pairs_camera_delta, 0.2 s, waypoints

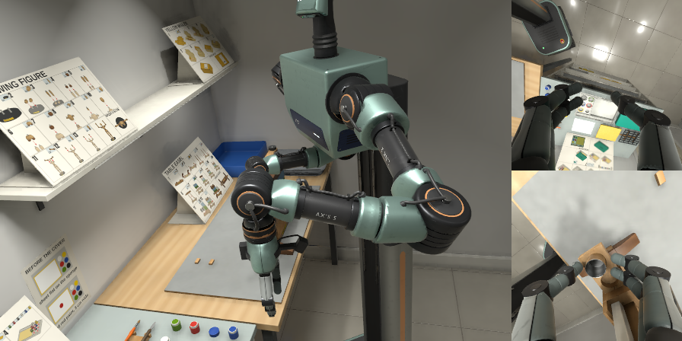R 26 206 1540, 10 91 39, -66 -23 71, 40, tips 0 -29 145, 12 28 146, -12 28 146. L 30 249 821, 15 90 42, -5 43 -90, 41, tips 0 29 145, 12 -29 147, -12 -28 146. Base. Camera 992, -15 -89 -42

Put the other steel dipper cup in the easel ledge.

R: position x=-27 y=-23 z=-11 rotation rx=-0.2 ry=+0.0 rz=+0.1 grip=+3 thumb thumb_x=+0 thumb_y=-2 thumb_z=+0 index index_x=+0 index_y=+1 index_z=+0 middle middle_x=+0 middle_y=+2 middle_z=+0 | L: position x=+0 y=+0 z=+0 rotation rx=+0.1 ry=-0.1 rz=-0.2 grip=+1 thumb thumb_x=+0 thumb_y=+0 thumb_z=+0 index index_x=+0 index_y=+0 index_z=+0 middle middle_x=+0 middle_y=+0 middle_z=+0 | base forward=+0 left=+0 turn_left=+0.0
